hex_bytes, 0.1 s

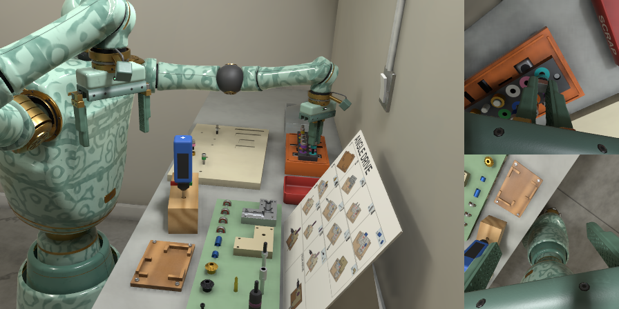R -202 319 809, 1 100 0, -76 0 -65, 110. L 271 528 1329, 0 100 -1, -78 -1 -63, 11. Base. Camera 631, 2 40 92, 100 -4 0

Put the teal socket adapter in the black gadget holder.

8008008008008008000007FA804812800800800FFC800800800
